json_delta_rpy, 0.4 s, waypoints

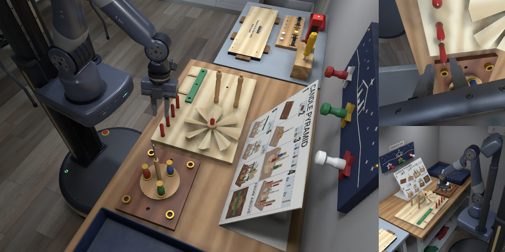R 419 11 121, 10 -24 -97, 93 37 0, 29. Base. Camera 811 -456 774, -33 55 -77, 86 51 0

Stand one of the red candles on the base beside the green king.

{"arm": {"position": {"x": 8.4, "y": -17.0, "z": -62.1}, "rotation": {"roll": 0.0, "pitch": 0.8, "yaw": 0.0}}, "base": {"forward": 0.1, "left": 0.1, "turn_left": 0.0}}
